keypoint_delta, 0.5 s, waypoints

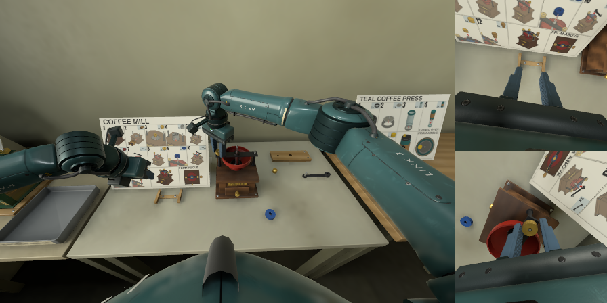R -33 373 428, 0 100 2, -72 -1 69, 31. L -259 367 305, 3 88 47, 100 -1 -6, 31. Base. Head -2 41. Camera 557, 0 66 75, 100 0 0

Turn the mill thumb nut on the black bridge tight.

R501500502507500552488500440 L500500500 B500500500
